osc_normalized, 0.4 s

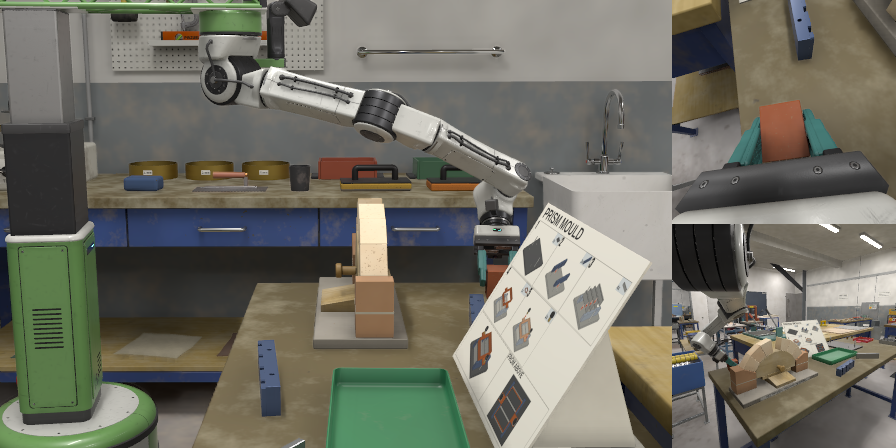R 876 -295 860, -16 -68 -71, -97 23 0, 52. Base. Camera 328 -1899 1287, 12 98 -18, 99 -13 0

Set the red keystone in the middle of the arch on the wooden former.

[-0.035, -0.015, 0.221, 0.000, 0.000, 0.000, 0.10, 0.000, 0.000, 0.000]
